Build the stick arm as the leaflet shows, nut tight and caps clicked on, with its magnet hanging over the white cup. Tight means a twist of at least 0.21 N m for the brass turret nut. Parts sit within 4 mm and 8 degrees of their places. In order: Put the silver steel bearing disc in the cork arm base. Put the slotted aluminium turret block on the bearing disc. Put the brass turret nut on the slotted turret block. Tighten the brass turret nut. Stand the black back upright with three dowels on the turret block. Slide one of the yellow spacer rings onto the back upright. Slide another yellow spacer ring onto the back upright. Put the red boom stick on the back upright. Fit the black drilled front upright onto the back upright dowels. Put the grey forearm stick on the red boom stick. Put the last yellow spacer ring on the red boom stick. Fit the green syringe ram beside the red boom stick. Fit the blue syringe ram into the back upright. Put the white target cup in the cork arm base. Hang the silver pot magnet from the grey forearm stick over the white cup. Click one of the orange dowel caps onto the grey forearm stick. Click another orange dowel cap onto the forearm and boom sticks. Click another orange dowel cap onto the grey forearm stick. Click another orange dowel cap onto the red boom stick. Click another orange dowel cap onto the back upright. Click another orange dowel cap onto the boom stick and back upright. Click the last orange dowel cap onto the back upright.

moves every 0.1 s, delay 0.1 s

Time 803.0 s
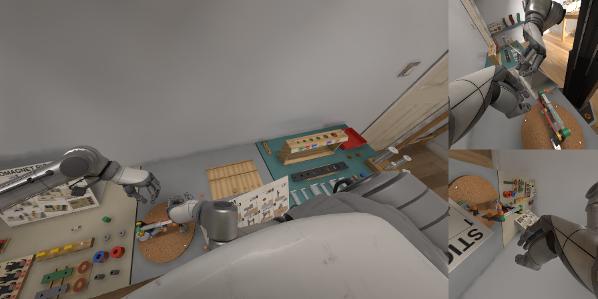C552 R458641305470558576411512456020t516532634i525568635m507568635r489544571e568646282 L426639301508595470403500476011t516463634i525436636m507436635r489435631e348574243 E476552

R521517547490497496500
R520522544492496495500
R519526543493496494500
R518529542493496493500
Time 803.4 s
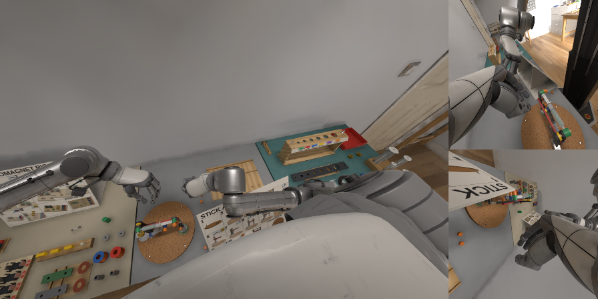C552 R466649325471570565414511450020t516532634i525568635m507568635r489544571e582635301 L426639301508595470403501476011t516463634i525436636m507436635r489435631e348574243 E476552

R517531542493496493500e517471533
R517531541492496493500e511475527
R516531541491497493500
R515532540490497492500
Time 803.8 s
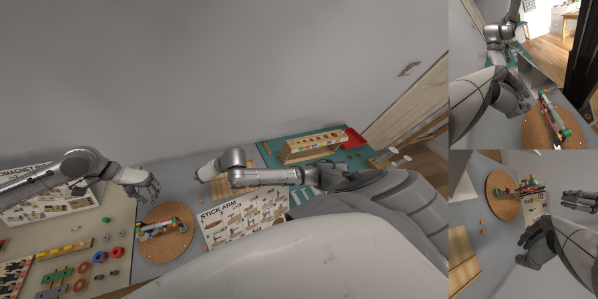C552 R473663342475580555419514444020t516532634i525568635m507568635r489544571e590623315 L426639301508595470403500476011t516463634i525436636m507436635r489435631e348574243 E476552

R514532539487498492500
R511530537485499491500
R506525529483501491500
R501518520483503492500 L500499499
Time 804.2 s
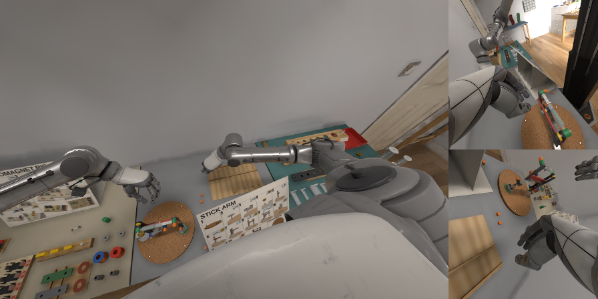C552 R479678359484591538421512439020t516532634i525568635m507568635r489544571e587611329 L426639301508595470403500476011t516463634i525436636m507436635r489435631e348574243 E476552

R498513511483504493500
R497511507482505493500
R497509506482505494500
R497506505483505495500
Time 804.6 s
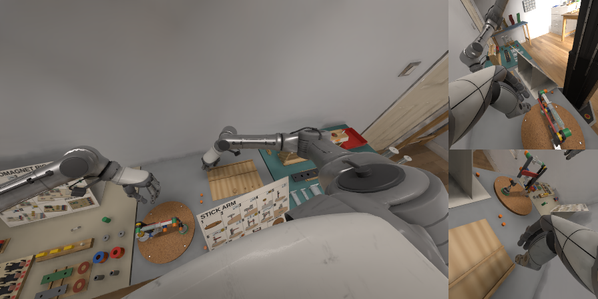C552 R479684363496599514418504442020t516532634i525568635m507568635r489544571e577606338 L426639301508595470403500476011t516463634i525436636m507436635r489435631e348574243 E476552

R498503503489503497500
hold
R501499499499500499500
hold
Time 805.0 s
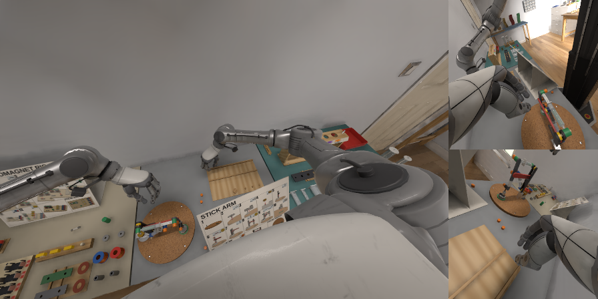C552 R478686364499600500417500445020t516532634i525568635m507568635r489544571e570606340 L426639301508595470403501476011t516463634i525436636m507436635r489435631e348574242 E476552

hold
hold
B497506497
B491518493
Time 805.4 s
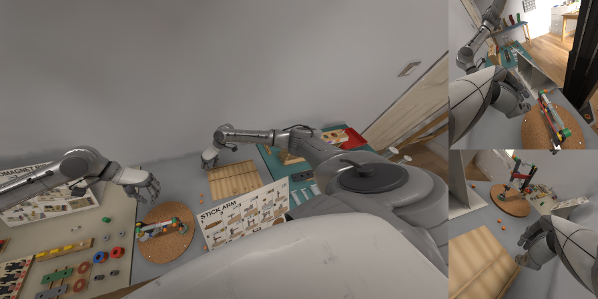C552 R478686364500600500417500445020t516532634i525568635m507568635r489544571e569606341 L426639301508595470403500476011t516463634i525436636m507436635r489435631e348574242 E476552

B484532488
R497497494501500500500 B479542484
B476549481
B475552480
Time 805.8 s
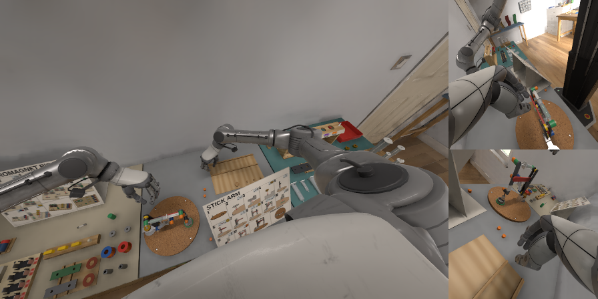C552 R477686363499600500417500445020t516532634i525568635m507568635r489544571e570606342 L426639300508595470403500476011t516463634i525436636m507436635r489435631e349574242 E476552

B476550481
B479543483
B484533487
B491519493
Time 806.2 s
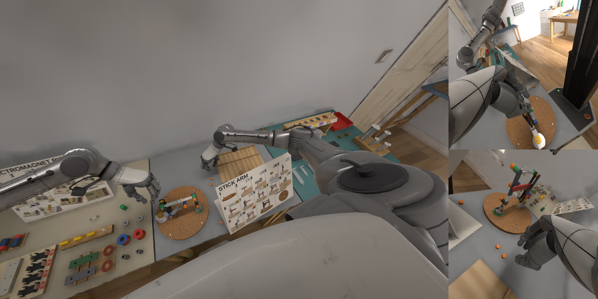C552 R478686364500600500417500445020t516532634i525568635m507568635r489544571e571606344 L427639301508595470403501476011t516463634i525436636m507436635r489435631e350574245 E476552

hold
hold
hold
hold
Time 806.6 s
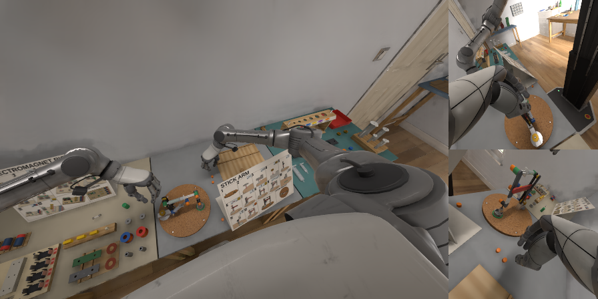C552 R478686364500600500417500445020t516532634i525568635m507568635r489544571e569606340 L426639301508595470403500476011t516463634i525436636m507436635r489435631e348574242 E476552

hold
hold
hold
hold
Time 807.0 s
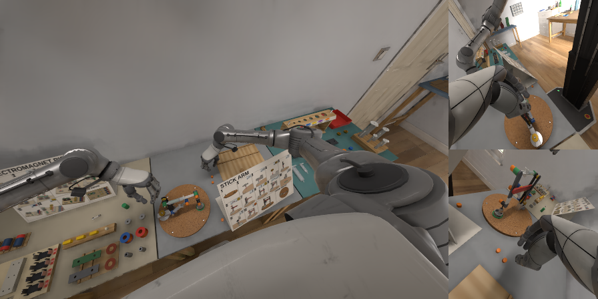C552 R478686364500600500417500445020t516532634i525568635m507568635r489544571e570606341 L426639301508595470403501476011t516463634i525436636m507436635r489435631e348574243 E476552

hold
R500511500 L499506511501498500500
R499524499 L496513523503496500500
R498534498 L493520531504496501500
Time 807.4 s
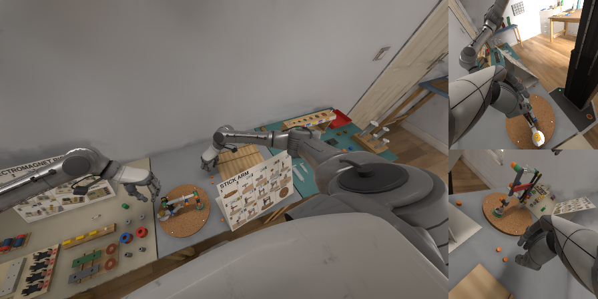C552 R477691364500600500417500445020t516532634i525568635m507568635r489544571e567609340 L425642306509596472404501473011t516463634i525436636m507436635r489435631e349576244 E476552

R498536498 L491524535504497502500
R499532498 L493530531504497502500
R501524499 L496535524504496502500
R502513499 L500535509504496502500
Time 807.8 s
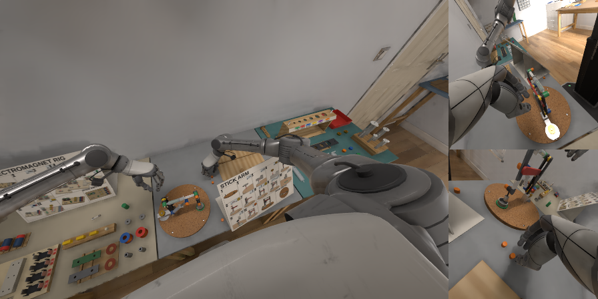C552 R477704363500600499417499445020t516532634i525568635m507568635r489544571e562614336 L423653318509597476405501469011t516463634i525436636m507436635r489435631e353582249 E476552

R501503498 L504530496504497502500
L507517487e500507493
L508506483
L505500488
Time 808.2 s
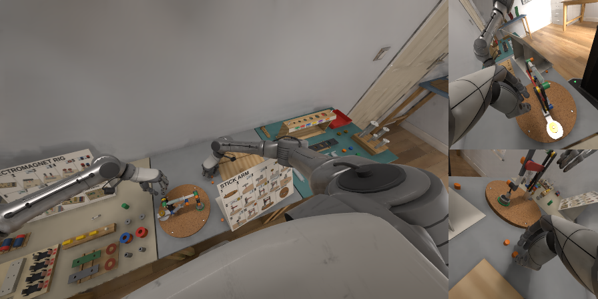C552 R477706363500600500417500445020t516532634i525568635m507568635r489544571e560615336 L424663316507598480406500466011t516463634i525436636m507436635r489435631e355588248 E476552

hold
hold
hold
hold
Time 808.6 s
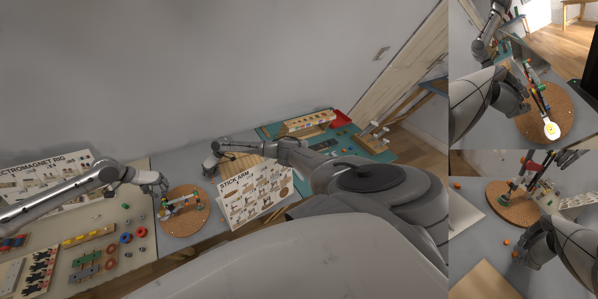C552 R477706363500600500417500445020t516532634i525568635m507568635r489544571e560615336 L425663315507598480406500466011t516463634i525436636m507436635r489435631e354588247 E476552

hold
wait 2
R500499499 L500499498
R499499499
L500499499
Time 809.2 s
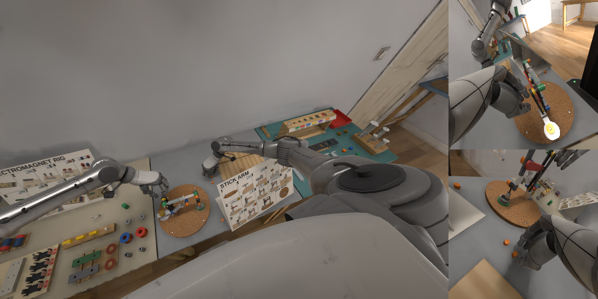C552 R477706363500600500417500445020t516532634i525568635m507568635r489544571e560615336 L424663315507598480406500466011t516463634i525436636m507436635r489435631e354588247 E476552

hold
hold
R502506499
R502512499
R501513499
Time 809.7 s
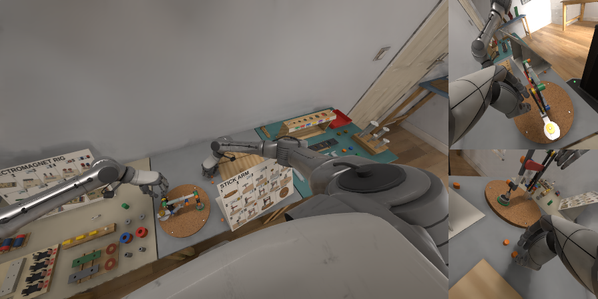C552 R477707363500600500417500445020t516532634i525568635m507568635r489544571e560616335 L424663315507598480406500466011t516463634i525436636m507436635r489435631e354588247 E476552

R500510500500500499500
R501508499
R501506499
R501504499
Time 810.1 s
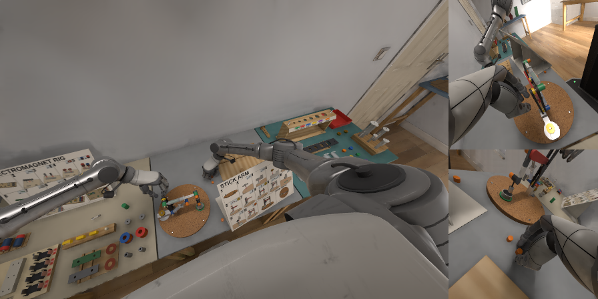C552 R477712363501600500417500445020t516532634i525568635m507568635r489544571e556618334 L424663315507598480406500466011t516463634i525436636m507436635r489435631e354588247 E476552

hold
Rt500501500i500499500m500499500
Rt501504500i500496500m500496500
hold
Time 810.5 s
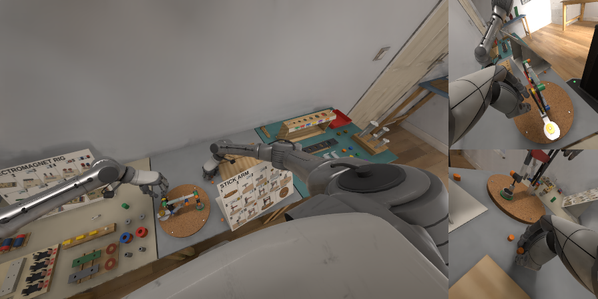C552 R477713364501600500417500445018t516533634i525567635m507567635r489544571e555618334 L424663315507598480406500466011t516463634i525436636m507436635r489435631e354588247 E476552

R501500499t501505500i500495500m500496500
Rt501505500i500495500m500496500
Rt501505500i500495500m500496500
R500499498t501506500i500495500m500496500
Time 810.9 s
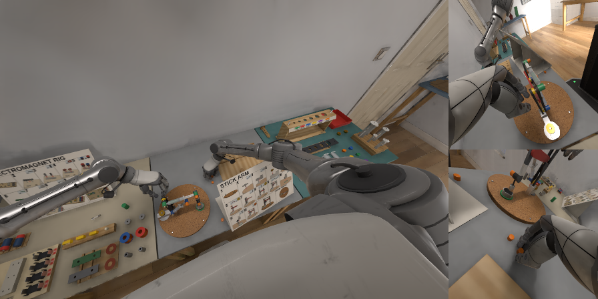C552 R477713364501600500417501445011t516535635i525562636m507562635r489544571e555618334 L424663315507598480406500466011t516463634i525436636m507436635r489435631e354588247 E476552

Rt500502500i500500499m500496501
R500499499t501504499i500498499m500499500
R501496499t501508497i499496498m500498498r500500499
R501492499t501513496i499494498m500497497r500500497
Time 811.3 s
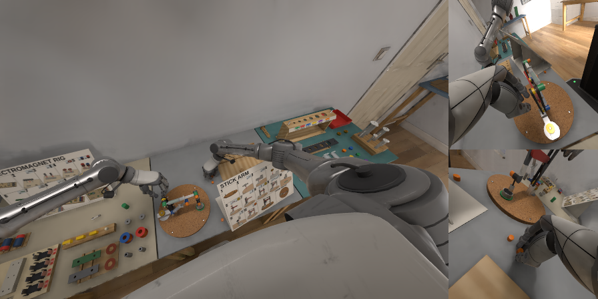C552 R477713363501600500417501445009t516536635i526561635m507560636r489544571e556618334 L424663315507598480406500466011t516463634i525436636m507436635r489435631e354588247 E476552

R500484499500500501500t501509498i499495499m500497498
R500479498t501508498r500500497e508490507
R501485498t501507498r500500497
Rt501508497i499495498m500496498r500500497
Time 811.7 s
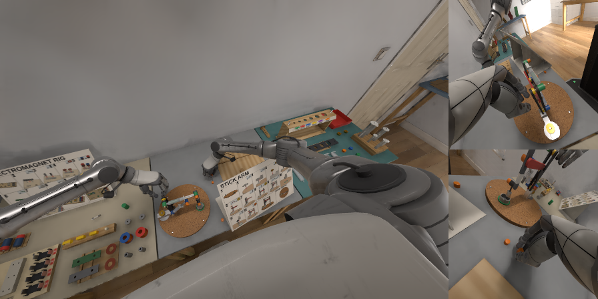C552 R477706363500600500417500445007t516538635i526561636m507561635r489544567e560615336 L424664315507598480406500466011t516463634i525436636m507436635r489435631e354588247 E476552

R501499499t501509497r500500497 L500500499
Rt501509497r500501497
Rt501509498r500501497
Rt501509497r500501497
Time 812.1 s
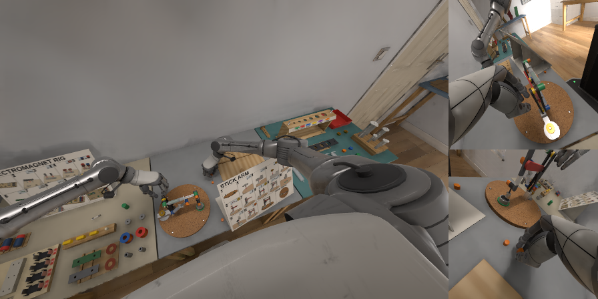C552 R477706363500600500417500445007t516538634i526560635m507561635r489544564e560615336 L424664315507598480406500466011t516463634i525436636m507436635r489435631e354588247 E476552

R500496499t501510497i499495498r500501498
R498482498504499501500t501510497r500501498
R496467495508498502500t501510497r500501499
R492456490512497502500t501510497m499495498r500501499
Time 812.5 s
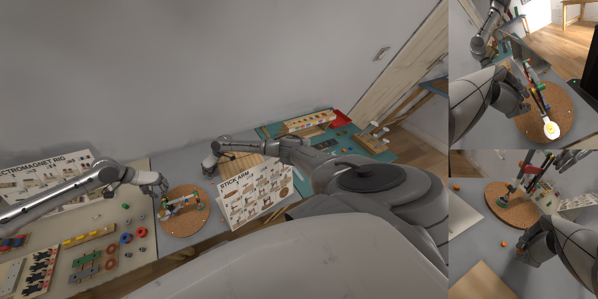C552 R476701363499600504417501444007t516538634i526560635m507561635r489546561e562614336 L424664315507598480406500466011t516463634i525436636m507436635r489435631e354588246 E476552

R488451485515497502500t501510497i498494498
R484449482517496503500t501510497
R483451480517496503500t501510497
R482453477518496503500
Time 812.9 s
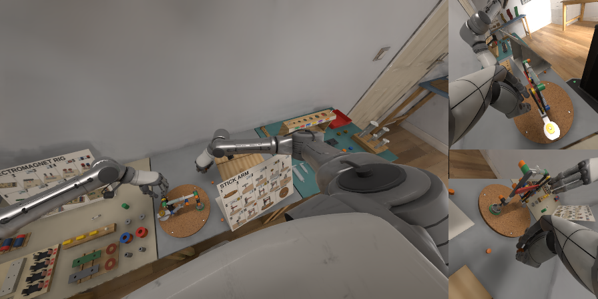C552 R469678357495596529420513441006t516538634i526560635m506560635r489546560e573608338 L424664315507598480406500466011t516463634i525436636m507436635r489435631e354588247 E476552

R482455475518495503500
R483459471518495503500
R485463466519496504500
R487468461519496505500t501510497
